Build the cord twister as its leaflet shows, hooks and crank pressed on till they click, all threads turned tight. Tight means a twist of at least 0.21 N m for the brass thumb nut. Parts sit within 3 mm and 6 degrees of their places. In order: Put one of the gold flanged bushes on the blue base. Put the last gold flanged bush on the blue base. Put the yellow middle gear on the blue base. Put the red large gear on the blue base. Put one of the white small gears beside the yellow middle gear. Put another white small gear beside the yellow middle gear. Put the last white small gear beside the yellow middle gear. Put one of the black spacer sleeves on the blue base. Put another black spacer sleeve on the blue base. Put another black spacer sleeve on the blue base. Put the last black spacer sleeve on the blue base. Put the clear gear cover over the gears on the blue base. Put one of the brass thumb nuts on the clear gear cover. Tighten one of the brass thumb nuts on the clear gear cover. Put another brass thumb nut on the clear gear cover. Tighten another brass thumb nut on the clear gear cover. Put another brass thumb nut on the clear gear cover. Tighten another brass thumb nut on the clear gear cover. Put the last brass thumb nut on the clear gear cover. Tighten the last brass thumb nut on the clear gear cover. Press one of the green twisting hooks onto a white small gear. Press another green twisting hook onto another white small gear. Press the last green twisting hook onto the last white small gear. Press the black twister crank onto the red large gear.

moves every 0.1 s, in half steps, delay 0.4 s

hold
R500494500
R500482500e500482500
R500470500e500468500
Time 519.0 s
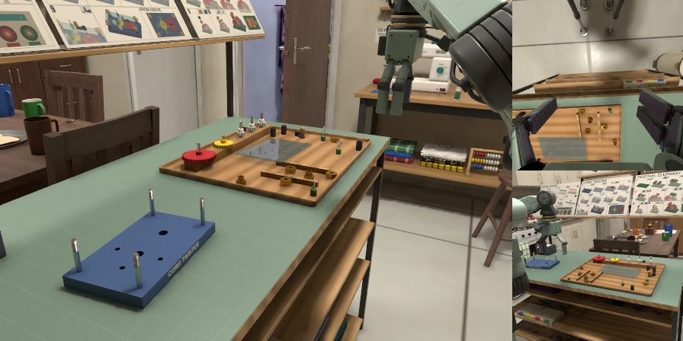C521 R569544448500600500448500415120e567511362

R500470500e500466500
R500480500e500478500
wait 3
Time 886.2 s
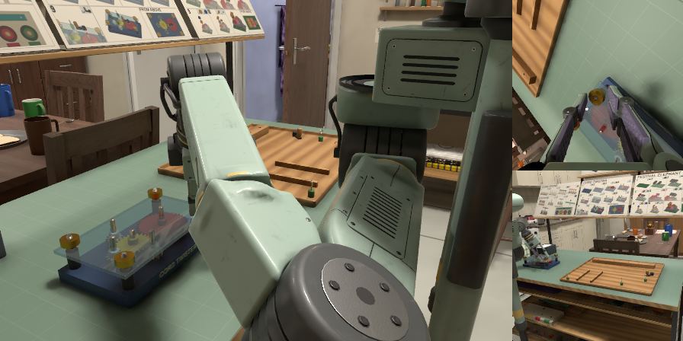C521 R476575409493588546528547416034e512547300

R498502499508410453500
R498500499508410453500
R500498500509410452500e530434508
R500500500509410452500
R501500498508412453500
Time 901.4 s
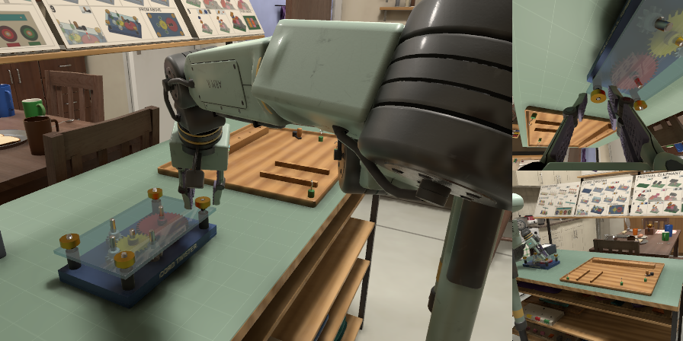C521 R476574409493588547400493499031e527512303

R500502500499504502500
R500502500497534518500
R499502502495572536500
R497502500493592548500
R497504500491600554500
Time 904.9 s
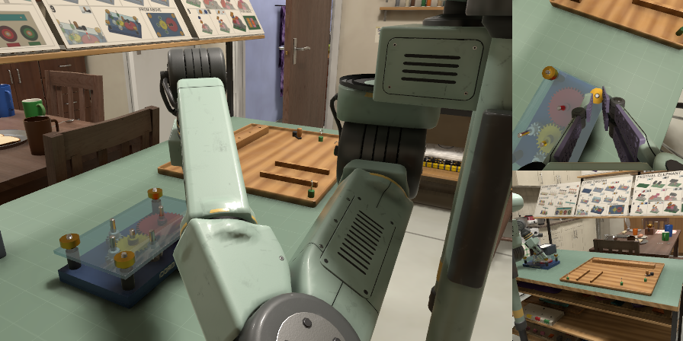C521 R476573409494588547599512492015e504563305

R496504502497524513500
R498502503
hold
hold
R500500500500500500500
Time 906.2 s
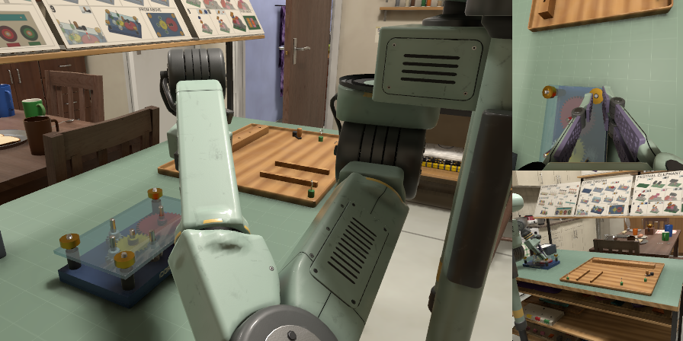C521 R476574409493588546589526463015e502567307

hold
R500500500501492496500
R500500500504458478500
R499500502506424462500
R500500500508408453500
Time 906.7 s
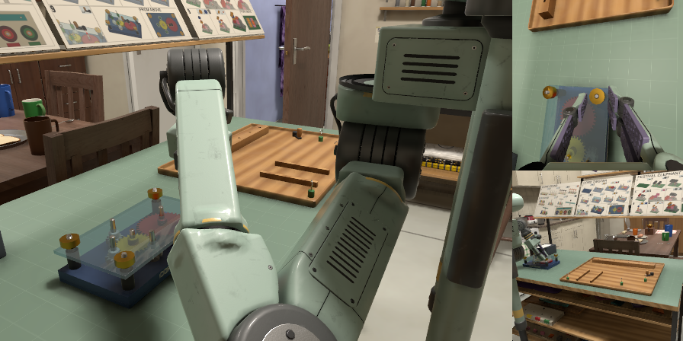C521 R476574409494588546589526463034e502567307

R498502499508404450500
R500502497508406450500
R500500500508408450500
R500500500508406450500
R500500500508406450500
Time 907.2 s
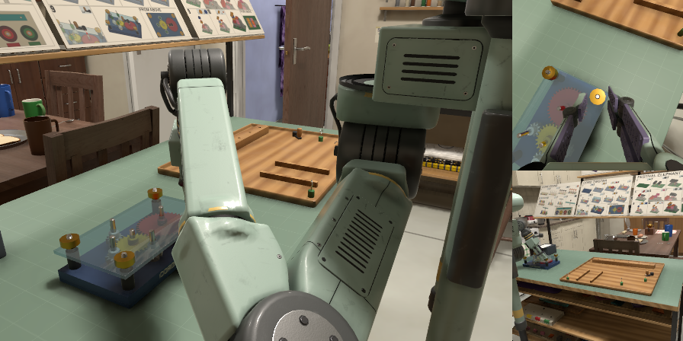C521 R476574409493588547598499517034e506559303

R501500498508408450500
R501500498508406450500
R500498500508404450500
R502498501508404450500
R500500500509406449500
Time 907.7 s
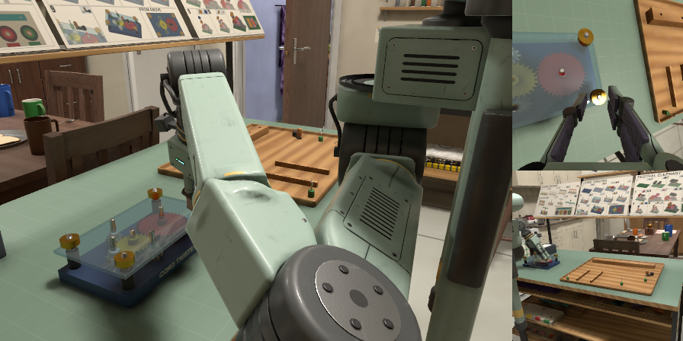C521 R476574409493588546542461581034e512546300

R500500500508406450500
R500500500508404450500
R503500500507416455500
R501500498505448474500
R498500499502482491500
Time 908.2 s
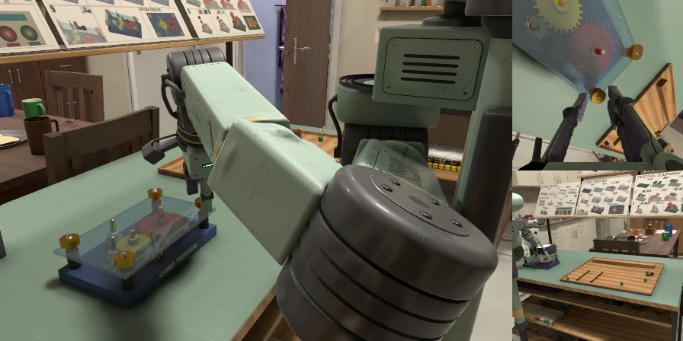C521 R476574409493588547448457574034e519530299

hold
hold
R500500500500502500481
hold
hold
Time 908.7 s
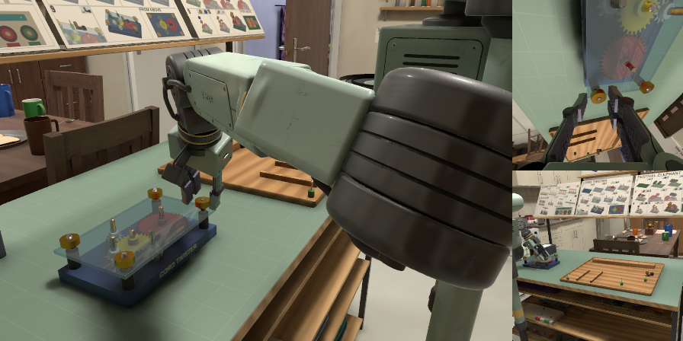C521 R476574409493588546411474536034e523521301

hold
hold
hold
R498500503501508506500
R498500503498544526500
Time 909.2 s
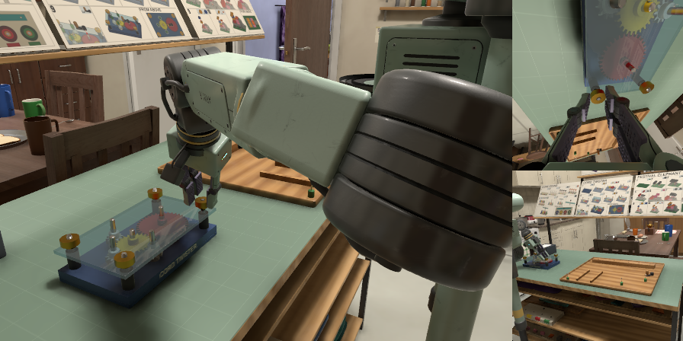C521 R476574409494588546411474537020e523522300

R496502502494580544500
R497502500493596552500
R496502502493600555500e468576496
R498502503493600555500
R498502503491602554500
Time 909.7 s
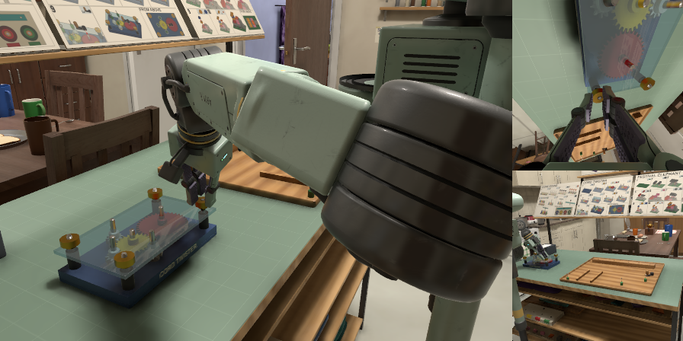C521 R477574409493588547424465555016e521528299

R498500503491602554500
R498500503495594549500
R499500504496572538500
R501500506498550526500
R501500506499540522500
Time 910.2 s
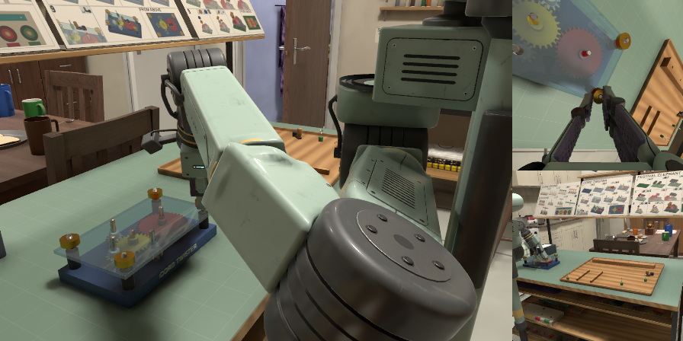C521 R476574408493589546516456588016e513545300

R501500506500538520500
R502500504498538519500
R504500505498538519500
R504500505498536519500
R502502504498536519500
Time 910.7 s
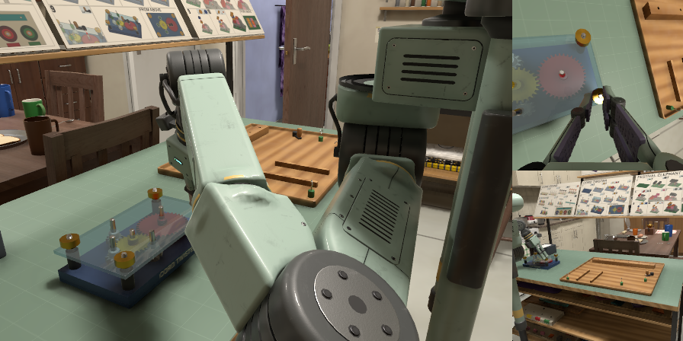C521 R476574408493588546570472565017e509553301

R502502504498538519500
R502502504499530514500
hold
hold
R500500500500500500500
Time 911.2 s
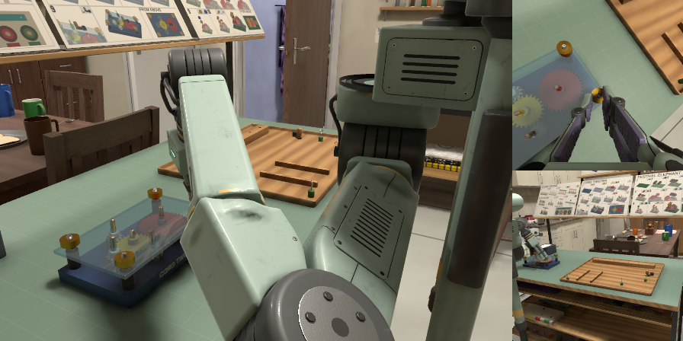C521 R476574408492588546591487539016e507557303

hold
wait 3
R500500500500500500518
hold
hold
hold
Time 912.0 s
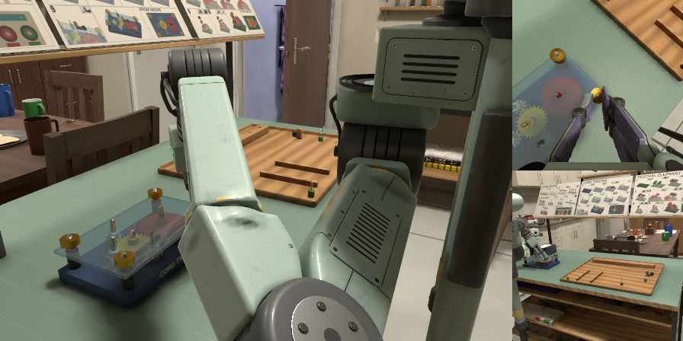C521 R476573409493588547595492531015e507558303

hold
hold
R500500500501498498500
R500500500502470484500
R500500500506436466500
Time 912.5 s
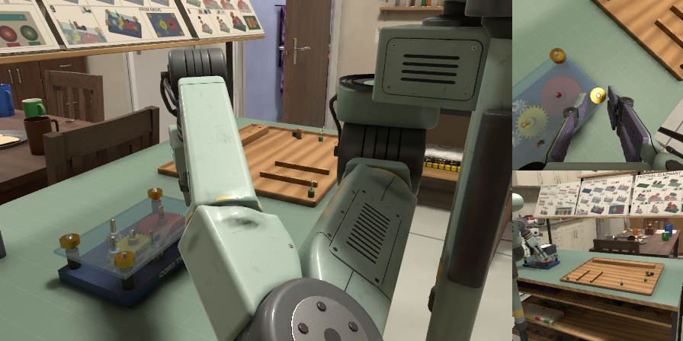C521 R476573409493588546595492531033e507558303

R500500500507416455500
R500500500508412453500
R500500500507408452500
R501500498508412453500
R501500498508412453500
R500500500508412453500
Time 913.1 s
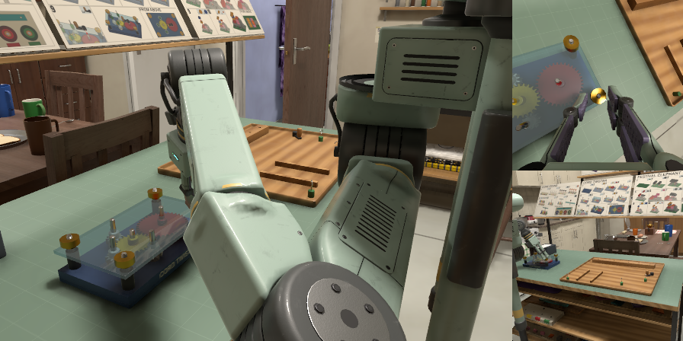C521 R476573409493588547566469569033e511550300

R502500501507412455500
R500500500508412453500
R501500498508412453500
R500500500508412453500
R502500501507410452500
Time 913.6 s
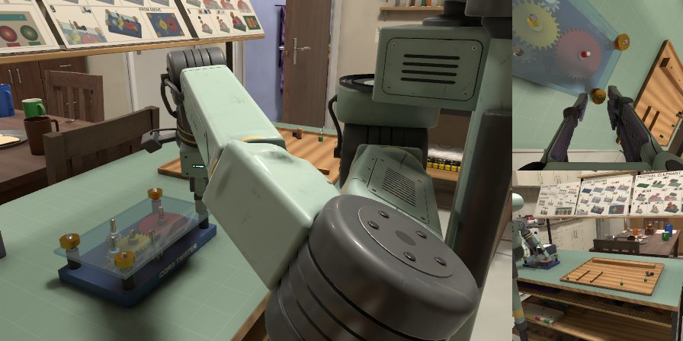C521 R476574409493588547478453585033e517535299

R500500500508412453500e527438514
R500500500506440469500
R500500500503474487500
hold
hold
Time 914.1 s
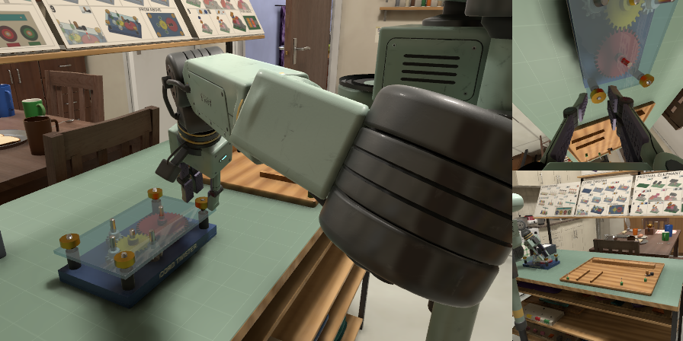C521 R476574409493588546409475533033e525518301

R500500500500502500482
hold
R500500500500500500500
hold
hold
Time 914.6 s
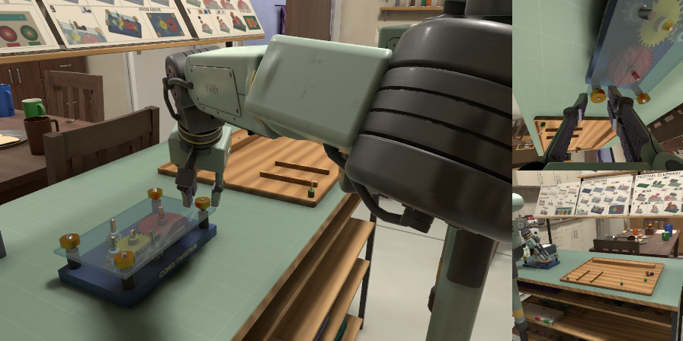C521 R476574409493588546402484515033e526516302

hold
R497500500499506504500
R497500500499520512500
R498500499498530516500
R497500500498536519500
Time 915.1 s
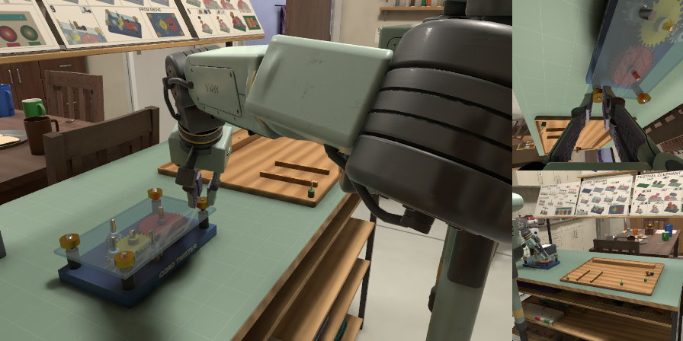C521 R476574409493588546402484515016e526516302

R497502500497536520500
R497502500497536520500
R499502502497536520500
R499500502497538520500
R497500500497538520500e484536495
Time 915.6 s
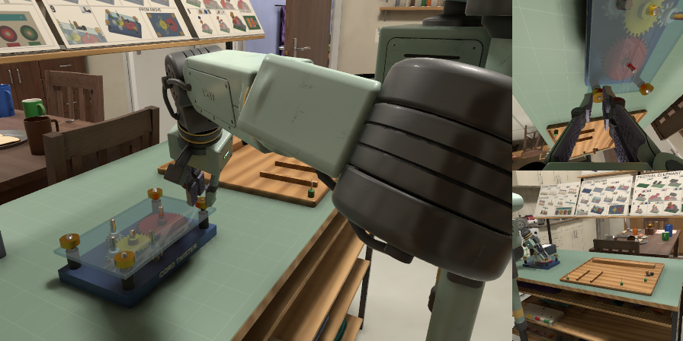C521 R476573408493588546412472539016e524522300

R497500500497536520500
R497500500497536520500
R499502502498536519500
R499502502498536519500
R499502502497536520500
